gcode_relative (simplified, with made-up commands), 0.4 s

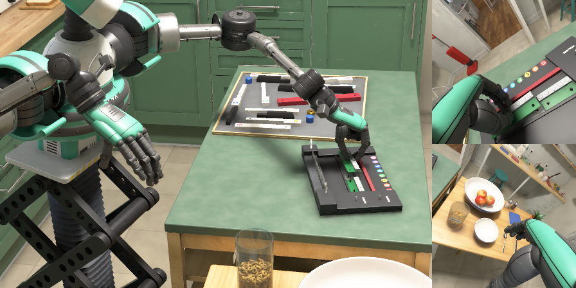R 402 -331 269, 1 0 -100, 100 1 1, 96, tips 15 -12 123, 21 106 124, 4 106 125, -13 107 122, -28 104 102. L 647 271 47, 2 2 -100, -88 -48 -3, 8, tips 16 -36 124, 24 -60 126, 7 -58 126, -10 -41 60, -21 -40 55. Base. Camera 1098 -1283 915, -42 78 -46, 89 45 -4

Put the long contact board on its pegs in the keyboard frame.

T2 G91 G1 X-1.0 Y1.4 Z-9.2 A0.0 B0.0 C-2.5 S0.0
